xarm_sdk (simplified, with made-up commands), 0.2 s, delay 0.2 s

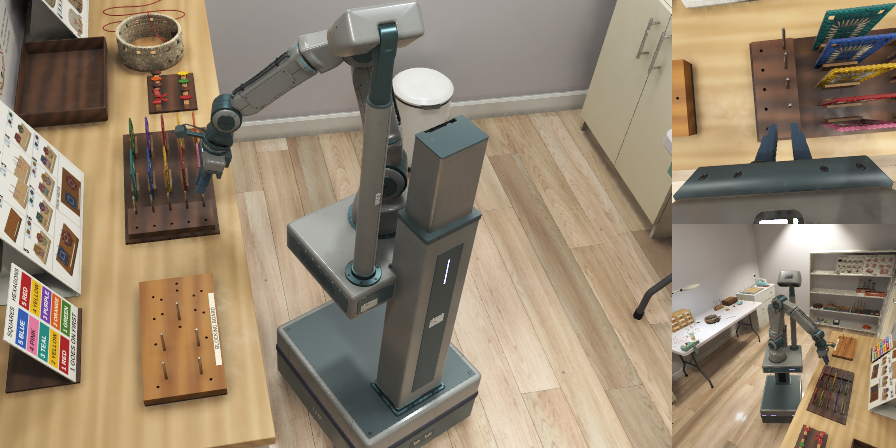R 280 393 112, 13 31 -94, 92 -40 0, 18. Base. Camera -1066 977 1458, 56 -42 -71, -56 -82 4
arm.set_servo_cartesian([280.3, 393.0, 112.4, -179.9, -19.9, 66.6])
arm.set_gripper_position(142)
base.move(0.0, 0.0, 0.0)

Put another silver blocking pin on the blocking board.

arm.set_servo_cartesian([289.7, 386.0, 104.1, -180.2, -19.8, 66.7])
base.move(0.2, 0.0, 0.0)
